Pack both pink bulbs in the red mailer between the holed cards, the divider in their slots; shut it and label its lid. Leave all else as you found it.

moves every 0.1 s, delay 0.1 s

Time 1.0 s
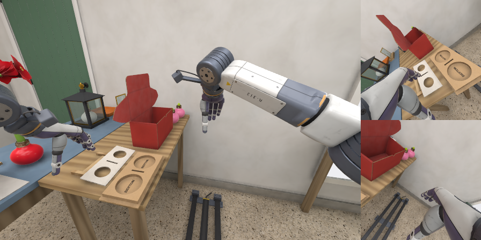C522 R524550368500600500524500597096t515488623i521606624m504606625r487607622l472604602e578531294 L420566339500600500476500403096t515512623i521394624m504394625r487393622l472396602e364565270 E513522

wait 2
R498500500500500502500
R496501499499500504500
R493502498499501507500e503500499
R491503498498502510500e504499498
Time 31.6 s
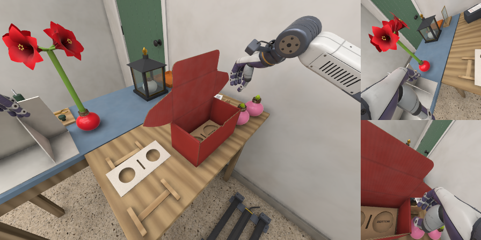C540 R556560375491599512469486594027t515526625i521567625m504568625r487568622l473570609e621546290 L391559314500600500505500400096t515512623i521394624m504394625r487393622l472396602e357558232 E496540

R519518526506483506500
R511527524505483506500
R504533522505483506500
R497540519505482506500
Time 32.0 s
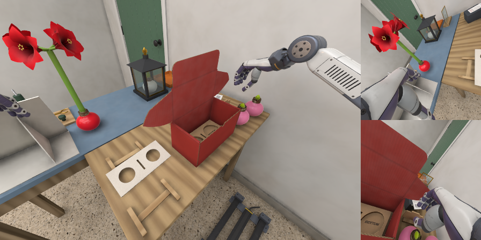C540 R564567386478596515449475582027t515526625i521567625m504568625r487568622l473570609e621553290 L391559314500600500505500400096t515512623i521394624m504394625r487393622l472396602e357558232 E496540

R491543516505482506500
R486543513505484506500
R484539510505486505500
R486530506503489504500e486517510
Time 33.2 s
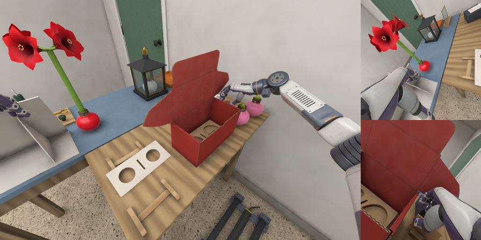C540 R556593395461591514427460556027t515526625i521567625m504568625r487568622l473570609e611570299 L391559314500600500505500400096t515512623i521394624m504394625r487393622l472396602e357558232 E496540

R504513521500502500500
R505517526501502500500
R507519526
R508517521500501499500
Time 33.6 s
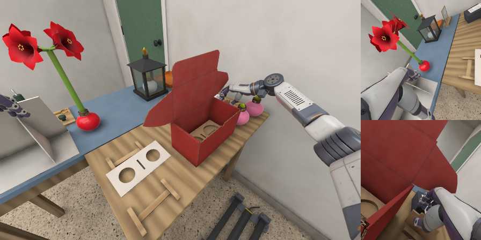C540 R558599404461591515429460557027t515526625i521567625m504568625r487568622l473570609e605571304 L391559314500600500505500400096t515512623i521394624m504394625r487393622l472396602e357558232 E496540

R508514516
R506511512
R503507507
hold
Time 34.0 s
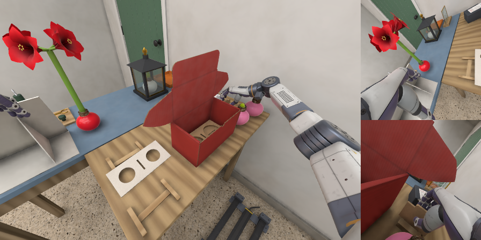C540 R561605410461591515429460558027t515526625i521567625m504568625r487568622l473570609e595571310 L391559314500600500505500400096t515512623i521394624m504394625r487393622l472396602e357558232 E496540

hold
hold
Rt500506500i500495500m500495500r500494500l500495500
hold
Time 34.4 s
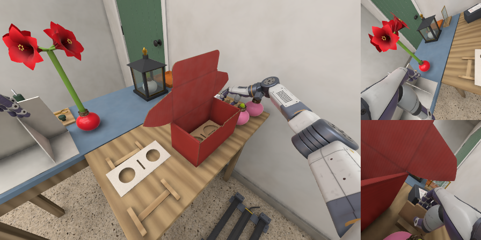C540 R561605410462591515429460558027t515526625i521567625m504568625r487568622l473570609e593571311 L391559314500600500505500400096t515512623i521394624m504394625r487393622l472396602e357558232 E496540

Rt500506500i500495500r500494500l500495500
Rt500505500i500494500m500495500r500494500l500495500
Rt500505500i500495500m500495500r500494500l500496500
Rt500505500i500494500m500495500r500494499l500496500
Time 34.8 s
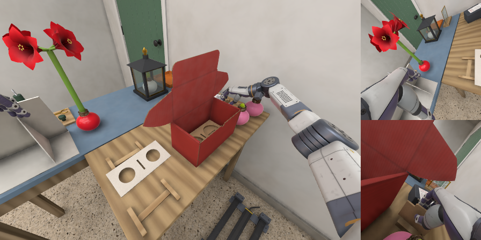C540 R561605410462591515429460558012t515533625i521560626m504561625r487560622l473563609e593571311 L391559314500600500505500400096t515512623i521394624m504394625r487393622l472396602e357558232 E496540

Rt500505500i500494500m500495500r500494499l500495500
Ri500494500m500495500r500494500
Rt500500499i500499499m500495500l500495500
Rm500495500l500495500
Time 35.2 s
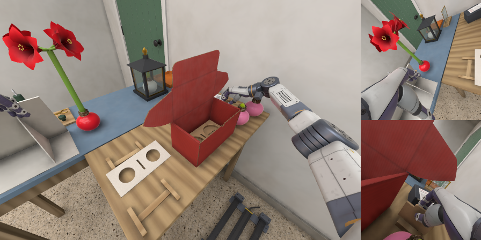C540 R561605410462591515429460558005t515536625i521556627m504555625r487552622l472557609e593571311 L391559314500600500505500400096t515512623i521394624m504394625r487393622l472396602e357558232 E496540

Rt500507498i500494498m500500499r500497500l500493500
R500500500t500512497i500492498m500500499
Rt501515496i499490498m500499499
Rr501497498
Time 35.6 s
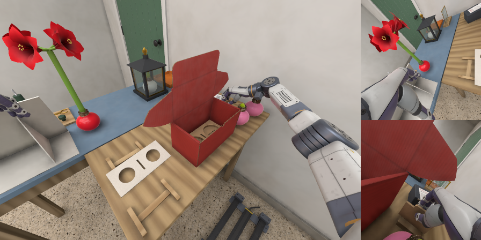C540 R561605410462591515429460558003t515537625i522555626m504554625r487550622l472550609e593571311 L391559314500600500505500400096t515512623i521394624m504394625r487393622l472396602e357558232 E496540

Rm500498499r501496498
hold
Rr500498499
hold
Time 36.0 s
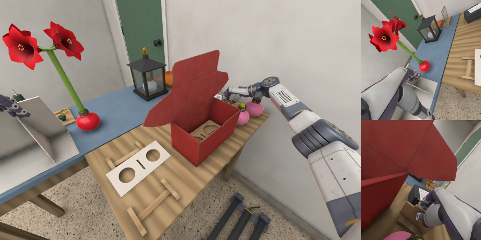C540 R561605410462591515429460558002t516537625i521555627m504553625r487549622l472550609e593571311 L391559314500600500505500400096t515512623i521394624m504394625r487393622l472396602e357558232 E496540

hold
R501495498
R502489494
R501485486
R498483478e534499478
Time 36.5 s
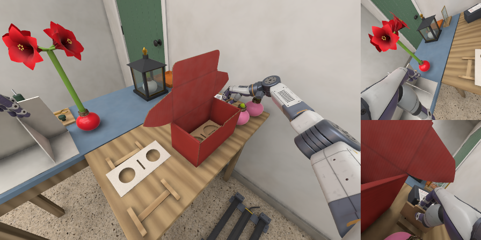C540 R562603409462591515429460558002t516537625i521555627m504553625r487549622l472550609e596571310 L391559314500600500505500400096t515512623i521394624m504394625r487393622l472396602e357558232 E496540

R496480471499503500500
R493476470498507500500
R495470480497513499500
R498464494496517499500
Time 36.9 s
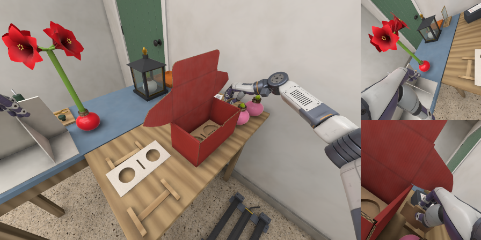C540 R560595399463592516431462562002t516537625i521555627m504553625r487549622l472550609e611569299 L391559314500600500505500400096t515512623i521394624m504394625r487393622l472396602e357558232 E496540

R500458503496519499500
R499455504495519498500
R499452500496519498500e503466499 Le500499500
R497452496496519498500
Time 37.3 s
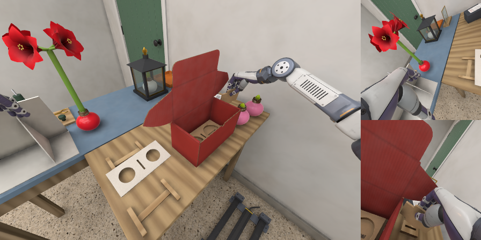C540 R560578398470593519449467579002t515537625i521555626m504553625r487549622l472550609e616559296 L391559314500600500505500400096t515512623i521394624m504394625r487393622l472396602e357558232 E496540

R495453491497520498500
R492456487497520498500
R490460481497520498500
R487464477497520499500
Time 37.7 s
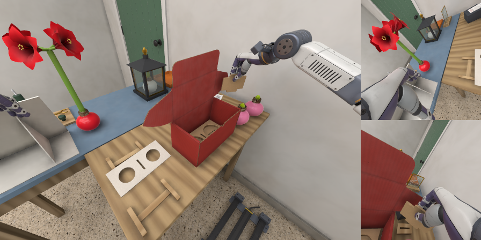C540 R558559395478595522472472592002t515537625i521555626m504553625r487549622l472550609e616546295 L391559314500600500505500400096t515512623i521394624m504394625r487393622l472396602e357558232 E496540

R483470472498520499500
R481477469498520499500
R478487467498520499500e492480502
R475495466498520499500e489480504
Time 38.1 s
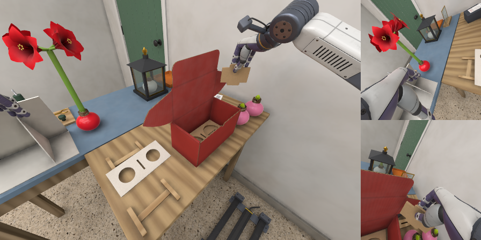C540 R552546384486596524499475597002t515537625i521555626m504553625r487549622l472550609e615538295 L391559314500600500505500400096t515512623i521394624m504394625r487393622l472396602e357558232 E496540

R472506467499520500500
R471514469499520500500
R470524473499520500500
R471531478500519501500
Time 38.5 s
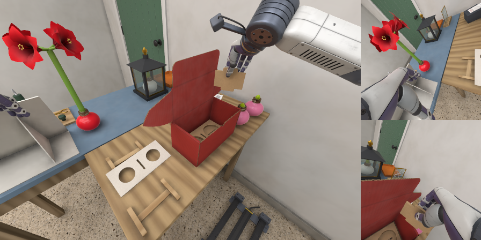C540 R542547371494596527527476593002t515537625i521555626m504553625r487549622l472550609e609531298 L391558314500600500505500400096t515512623i521394624m504394625r487393622l472396602e357558232 E496540

R472537484500519501500t500513496
R475536489500517501500e469501521
R481528493500513501500e474497515
R488519496501509501500e483492507
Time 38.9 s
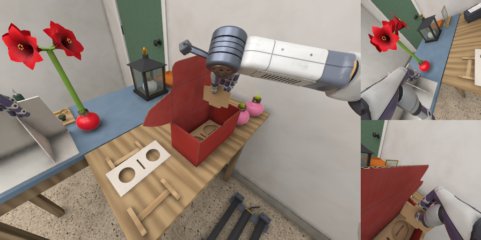C540 R531560363500596529551475582002t515537625i521555626m504553625r487549622l472550609e598531306 L391558314500600500505500400096t515512623i521394624m504394625r487393622l472396602e357558232 E496540

R495509498e491492502
R498503499
R500500500
hold
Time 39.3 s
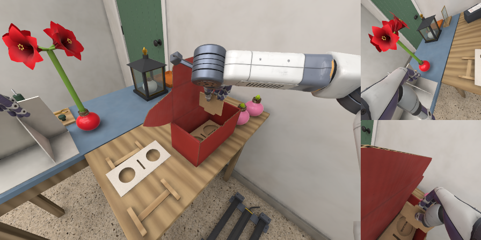C540 R528565362502595530558475578002t515537625i521555626m504553625r487549622l472550609e593529308 L391559314500600500505500400096t515512623i521394624m504394625r487393622l472396602e357558232 E496540

hold
hold
R501504501498501503500
R501511501498501505500
R502525501498501504500
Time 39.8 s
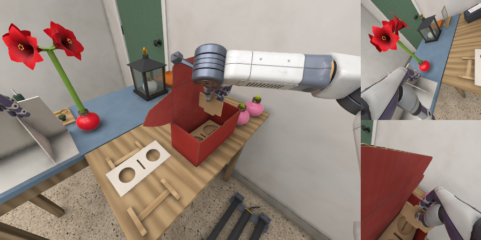C540 R528567363499596528559478578002t515537625i521555626m504553625r487549622l472550609e593529308 L391559314500600500505500400096t515512623i521394624m504394625r487393622l472396602e357558232 E496540

R501537500
R500544500500500501500
R499545500e502519504
R500542500
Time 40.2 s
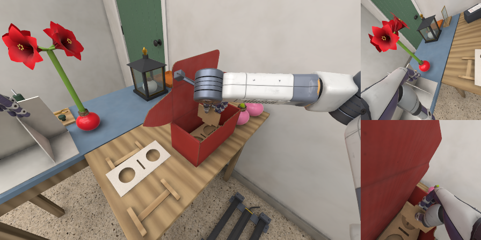C540 R528582363497596527560480578002t515537625i521555626m504553625r487549622l472550609e595537310 L391559314500600500505500400096t515512623i521394624m504394625r487393622l472396602e357558232 E496540

R500537499
R500529499
R500520500
R500511500
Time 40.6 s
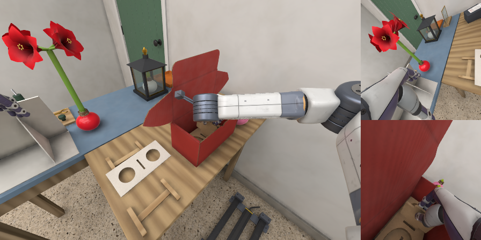C540 R528596362497596527560480578002t515537625i521555626m504553625r487549622l472550609e595544311 L391558314500600500505500400096t515512623i521394624m504394625r487393622l472396602e357558232 E496540

hold
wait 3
R500501500
R500503500
R500505500
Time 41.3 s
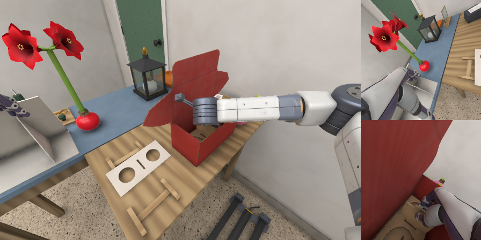C540 R528598363497596528560480578002t515537625i521555626m504553625r487549622l472550609e595546311 L391558314500600500505500400096t515512623i521394624m504394625r487393622l472396602e357558232 E496540

R500506500500501500500
R500507500
R500507500
R500506500e497500501
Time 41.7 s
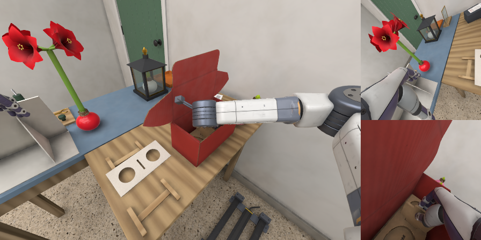C540 R528600362497596527560480577002t515537625i521555626m504553625r487549622l472550609e594547312 L391558314500600500505500400096t515512623i521394624m504394625r487393622l472396602e357558232 E496540

R500506500
R499505500
R500506500
R500505500
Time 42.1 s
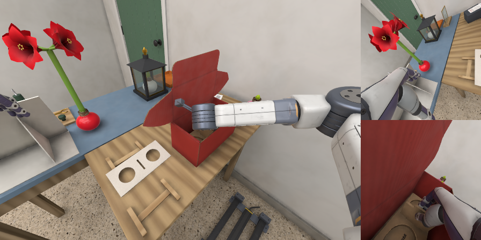C540 R528603363497596528561480577002t515537625i521555626m504553625r487549622l472550609e594548312 L391558314500600500505500400096t515512623i521394624m504394625r487393622l472396602e357558232 E496540

hold
R500500500
hold
hold
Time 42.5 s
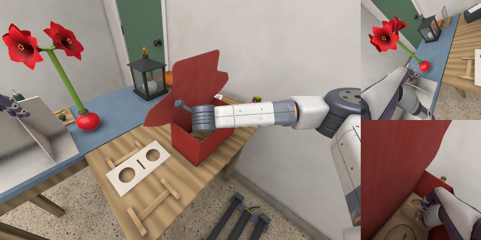C540 R528604363497596528561480577002t515537625i521555626m504553624r487549622l472550609e594548312 L391558314500600500505500400096t515512623i521394624m504394625r487393622l472396602e357558232 E496540

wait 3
Rt500510497i500493498r500499500
Rt500503499i500498499m500499500
R500500500t500499500i500501500m500501500r500501500l500501500
Rt500497500i499503500m500503500r500504500l500504500
Rt500495500i500506500m500506500r499507501l500505500
Rt500489499i500514499m500512500r500518501l500517500
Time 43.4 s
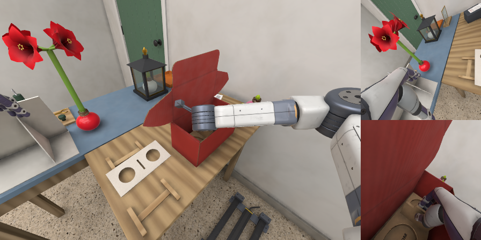C540 R528604363497596527561480577005t515535625i521556627m504554625r487551622l472551609e594548312 L391558314500600500505500400096t515512623i521394624m504394625r487393622l472396602e357558232 E496540

Rt500492499i500511499r500515500l500514500
Rt500496499i500505499r501510499
Rm500503501r501502499l500505500
Rt500501500
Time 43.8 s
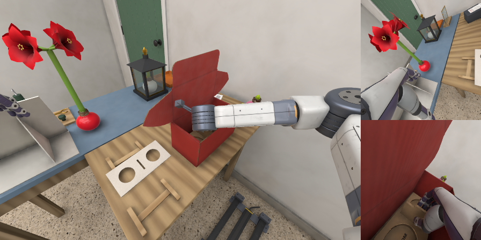C540 R528604363497596527561480577025t515526624i521568626m504565625r487567622l472566609e594548312 L391558314500600500505500400096t515512623i521394624m504394625r487393622l472396602e357558232 E496540

hold
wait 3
R500493500t500488500i500512500m500512500r500511500l500512500
R500484500t500484500i500516500m500514500l501514500
R500471500m500513500r500511500
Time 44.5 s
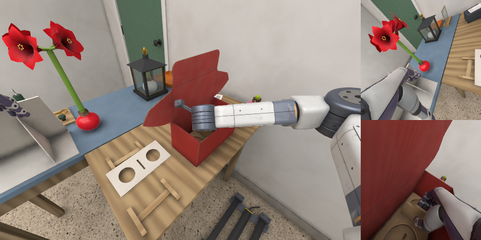C540 R528603363497596527561480577029t515525624i521569625m504569626r487569622l472571609e594548312 L391558314500600500505500400096t515512623i521394624m504394625r487393622l472396602e357558232 E496540

R500461500i500506500r500508500l500506500
R504454502499498500500e505477493
R510453506498496500500e513476488
R524463516497492500500e526484481
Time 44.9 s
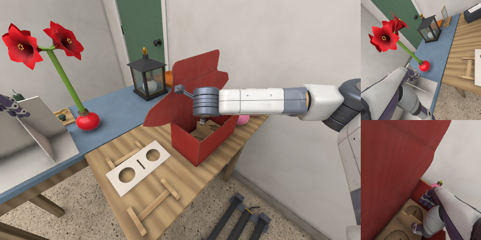C540 R528588363497596527560480578055t515512624i521582625m504582626r487582622l472584609e595541310 L391559314500600500505500400096t515512623i521394624m504394625r487393622l472396602e357558232 E496540

R537478524496489500500e533496477
R546487530495488499500e534502476
R548491531495487498500e529504478
R547495531494487497500e524505481
